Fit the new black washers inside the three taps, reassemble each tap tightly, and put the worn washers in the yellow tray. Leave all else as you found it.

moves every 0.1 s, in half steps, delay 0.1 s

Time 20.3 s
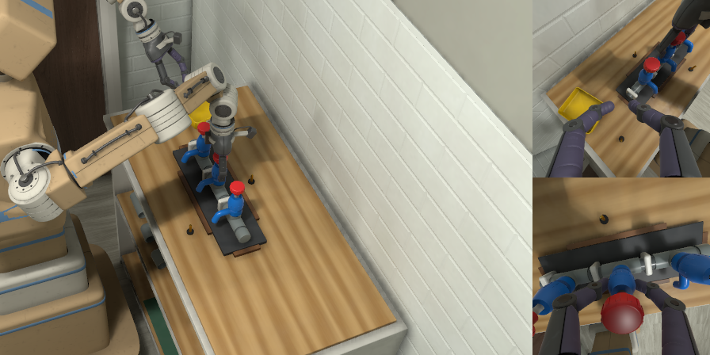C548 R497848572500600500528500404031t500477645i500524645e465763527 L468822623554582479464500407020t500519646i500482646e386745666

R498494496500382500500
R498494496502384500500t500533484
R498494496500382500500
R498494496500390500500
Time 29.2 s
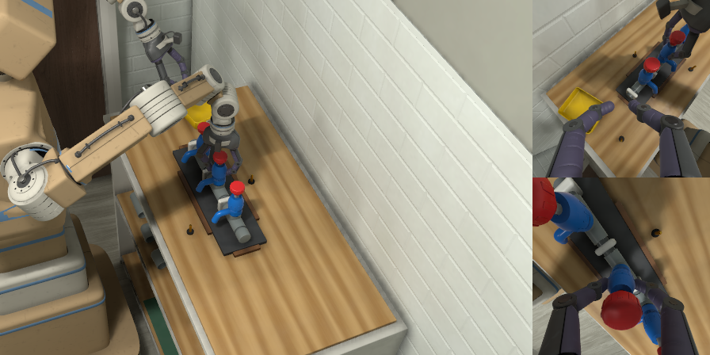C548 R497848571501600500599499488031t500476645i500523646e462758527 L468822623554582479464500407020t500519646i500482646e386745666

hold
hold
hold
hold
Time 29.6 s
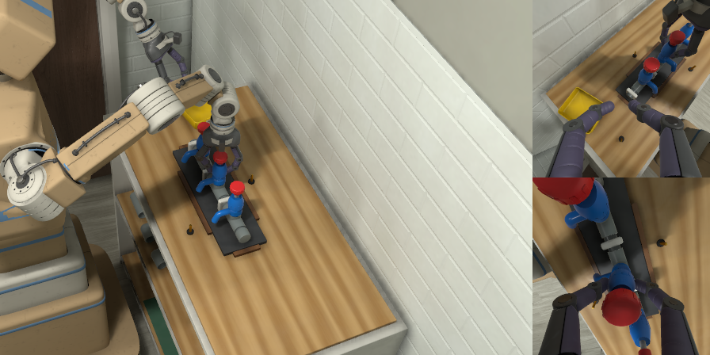C548 R497847571501600500600499506031t500476645i500524646e461756527 L468822623554582479464500407020t500519646i500482646e386745666

hold
R498498500
hold
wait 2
R498486498 L504498488
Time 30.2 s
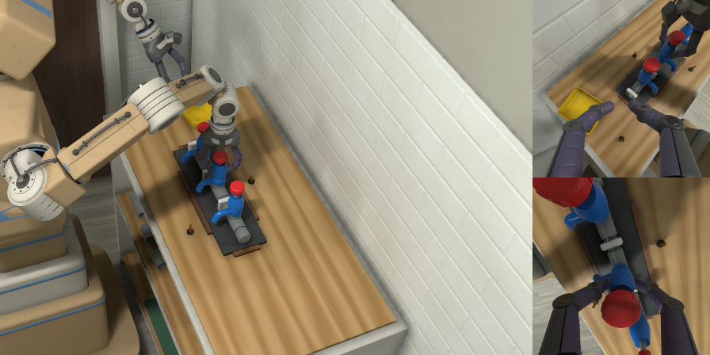C548 R497847571500600500600500505031t500476645i500524646e461756528 L468822623554582479464500407020t500519646i500482646e386745666

R498472498 L512500474500500498500
R498460498 L522502454500502496500
R498454496 L533506434498504496500
R498450492500502502500 L543508416498506496500
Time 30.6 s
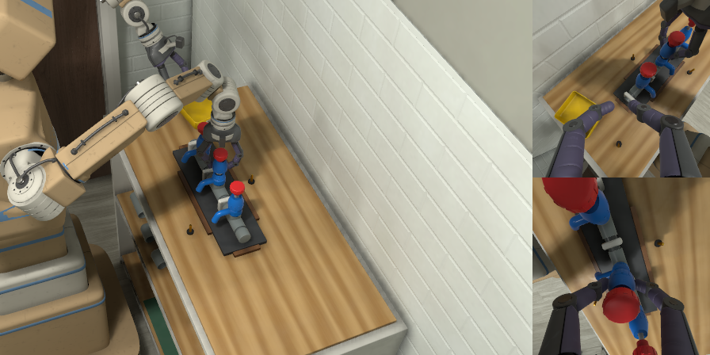C548 R497842572501600500600499505031t500476645i500524646e460754527 L471823618554581479464500407020t500519646i500482646e390745662

R500450484500506502500 L549510403498508494500
R506448458500514500500 L553510395496508492500
R511448430500524500500 L553512395496508490500
R513452410500534500500 L551514401496508490500
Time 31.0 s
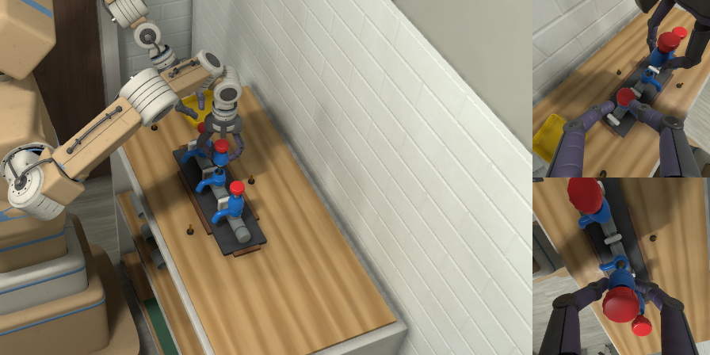C548 R498832568500600500600500500031t500476645i500524646e458748524 L482825598556579475459500409020t500519646i500482646e403749650

R515456398500542500500 L547520408498508492500e545534428
R515460394500544500500 L539526422498506494500e539536434
R515464394498540500500 L531530436498504494500e531540448
R515470402498534500500 L524536456498504496500e526542462
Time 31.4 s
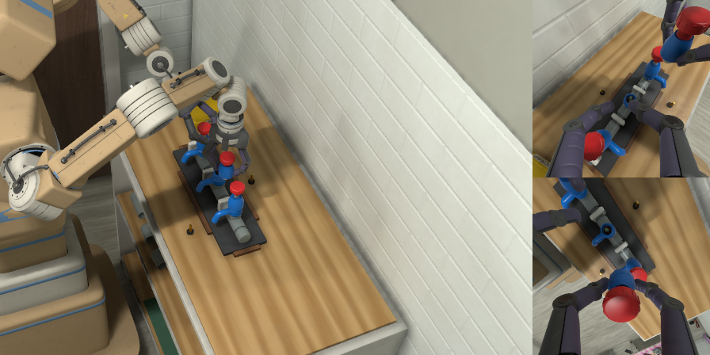C548 R502823547500600501596500473031t500476645i500524646e459740506 L492830579558576470454500411020t500519646i500482646e413756635

R511480416498528502500 L514538474
R507490434498518502500 L506528488
R505498450498510500500 L500518496
R502504470e514514480
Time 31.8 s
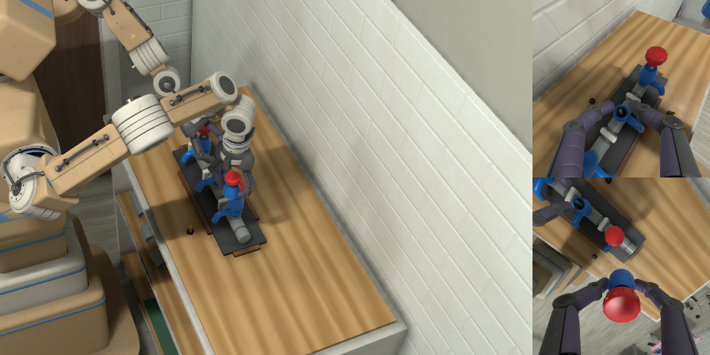C548 R505819529500600501588501453031t500476645i500524646e459737493 L496838571559575469453500412020t500519646i500482646e417762628

R500508486e516516490
R498506496
hold
hold
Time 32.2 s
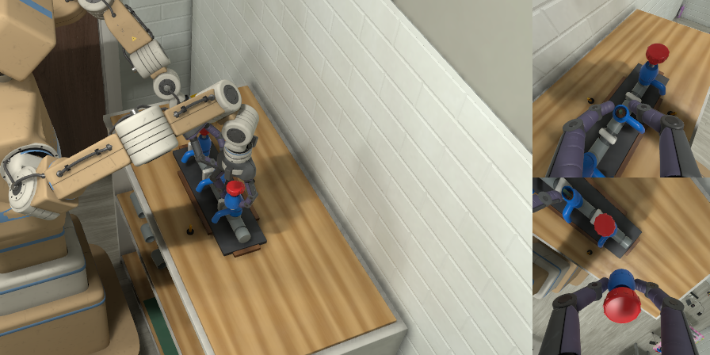C548 R506821524500600500588500452031t500476645i500524646e461739489 L496839571559575469453500412020t500519646i500482646e417763628

hold
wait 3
R496496502 L496498504
R496496504
hold
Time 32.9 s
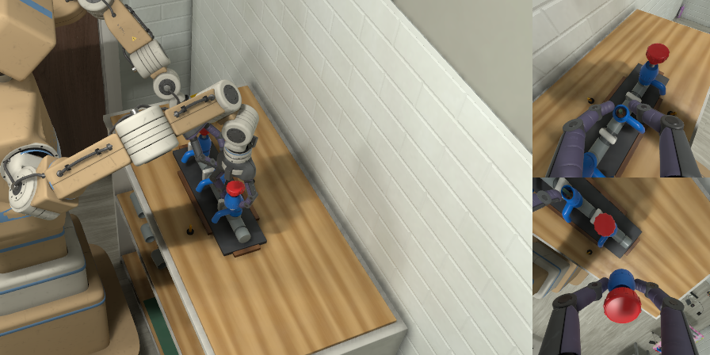C548 R506821524500600500588500452031t500476645i500524646e461739490 L496839572559575469453500412020t500519646i500482646e417763628

hold
hold
Rt500537481i500448464 L496504502
L494514504
L494524504
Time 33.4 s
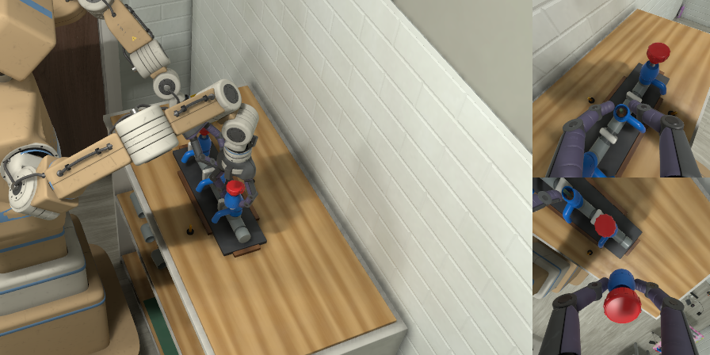C548 R506821525500600500588500452031t500476645i500524646e461739490 L496840572559575469453500412020t500519646i500482646e417763628

L496528502
L498524502
L496514502
L496504502
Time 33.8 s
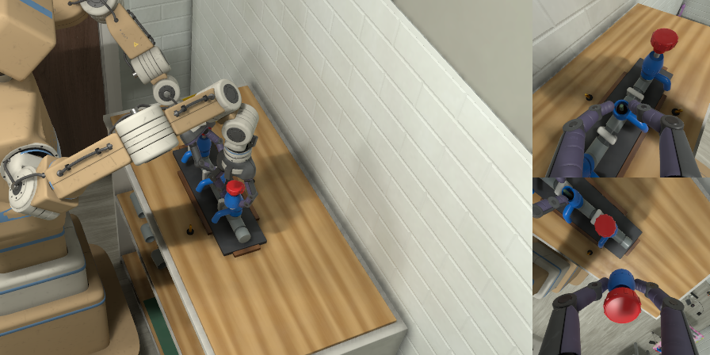C548 R506821525500600500588500452031t500476645i500524646e461739490 L496845572559575469453500412020t500519646i500482646e418767629

hold
hold
hold
Lt500495500i500505500
hold
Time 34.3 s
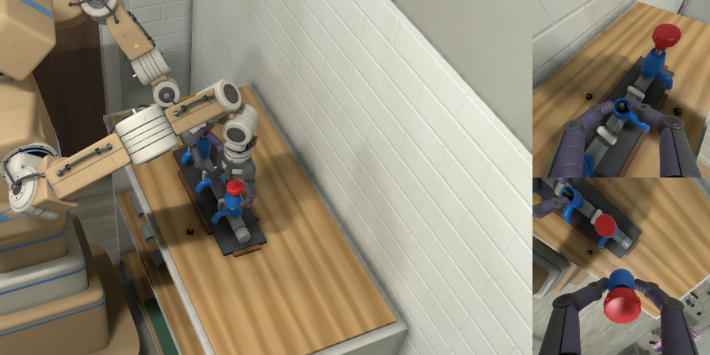C548 R506821525500600500588500452031t500476645i500524646e461739490 L496846572559575469453500412019t500518646i500482646e419768629

Lt500495500
Lt500495500i500505500
Lt500495500i500505500
Lt500495500i500505500
